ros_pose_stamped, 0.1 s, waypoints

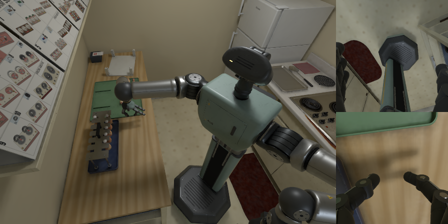R 253 -647 90, -4 3 -100, -84 55 5, 34, tips 0 -27 145, 23 101 131, 0 25 147, -23 100 132. L 354 340 331, 0 0 -100, 48 -88 0, 126, tips 0 76 145, 23 -74 147, 0 -74 147, -23 -74 147. Base. Camera 654 201 1106, -46 -50 -74, -74 67 1
right_pose: {position: {x: 0.2529, y: -0.6467, z: 0.0903}, orientation: {x: 0.476, y: -0.879, z: -0.024, w: 0.009}}
right_gripper: {position: 0.0343}
right_thumb: {thumb_x: 0.0000, thumb_y: -0.0272, thumb_z: 0.1448}
right_index: {index_x: 0.0230, index_y: 0.1009, index_z: 0.1307}
right_middle: {middle_x: 0.0000, middle_y: 0.0248, middle_z: 0.1469}
right_ring: {ring_x: -0.0230, ring_y: 0.0997, ring_z: 0.1318}
left_pose: {position: {x: 0.3539, y: 0.3402, z: 0.3314}, orientation: {x: -0.969, y: -0.249, z: 0.001, w: 0.002}}
left_gripper: {position: 0.1261}
left_thumb: {thumb_x: 0.0000, thumb_y: 0.0757, thumb_z: 0.1449}
left_index: {index_x: 0.0230, index_y: -0.0741, index_z: 0.1465}
left_middle: {middle_x: 0.0000, middle_y: -0.0741, middle_z: 0.1465}
left_ring: {ring_x: -0.0230, ring_y: -0.0741, ring_z: 0.1465}
base: {forward: 0.0000, left: 0.0000, turn_left: 0.000}

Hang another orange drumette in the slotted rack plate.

right_pose: {position: {x: 0.2544, y: -0.6443, z: 0.0918}, orientation: {x: 0.476, y: -0.879, z: -0.026, w: 0.009}}
right_gripper: {position: 0.0352}
right_thumb: {thumb_x: 0.0000, thumb_y: -0.0271, thumb_z: 0.1448}
right_index: {index_x: 0.0230, index_y: 0.1035, index_z: 0.1282}
right_middle: {middle_x: 0.0000, middle_y: 0.0247, middle_z: 0.1470}
right_ring: {ring_x: -0.0230, ring_y: 0.1025, ring_z: 0.1290}
left_pose: {position: {x: 0.3557, y: 0.3436, z: 0.3299}, orientation: {x: -0.970, y: -0.243, z: 0.001, w: 0.003}}
base: {forward: -0.0100, left: -0.0172, turn_left: 0.000}
